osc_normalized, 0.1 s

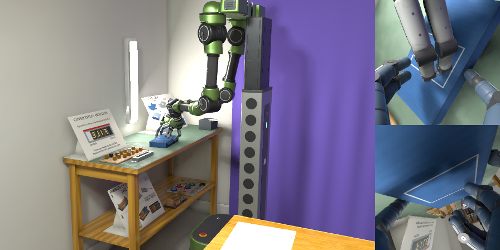R 522 -29 49, -6 67 -74, -94 21 26, 82, tips 0 -52 145, 12 48 146, -12 48 147. L 468 -18 62, 59 -17 -79, -76 -45 -47, 81, tips 0 51 146, 12 -48 147, -12 -48 147. Base. Camera -692 2249 618, 40 -90 -19, -91 -41 1

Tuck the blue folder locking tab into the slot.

[-0.004, -0.003, -0.002, 0.000, 0.000, 0.000, -0.25, 0.000, 0.000, 0.000, 0.000, 0.000, 0.000, 0.000, 0.000, 0.000, 0.005, -0.001, -0.002, 0.000, 0.000, 0.000, -0.26, 0.000, 0.000, 0.000, 0.000, 0.000, 0.000, 0.000, 0.000, 0.000, 0.000, 0.000, 0.000]
